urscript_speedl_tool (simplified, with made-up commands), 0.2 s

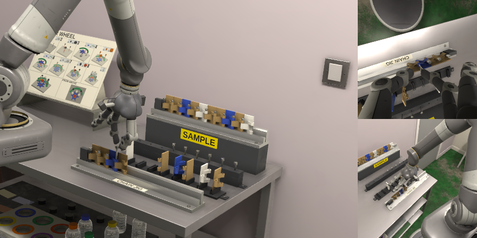R -139 631 1790, -12 98 16, -60 -20 78, 17, tips 0 -21 175, 30 115 165, 0 19 178, -30 116 164. Base. Camera 775, 2 29 96, 100 -8 0

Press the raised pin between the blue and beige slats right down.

speedl(in_tool([0.002, -0.012, 0.030, -0.03, 0.01, 0.00]), a=5)
rq_move(227)
set_thumb([0.000, 0.000, 0.000])
set_index([0.000, -0.007, 0.005])
set_middle([0.000, 0.000, 0.000])
set_ring([0.000, 0.010, -0.009])
set_base([0.000, 0.000, 0.00])
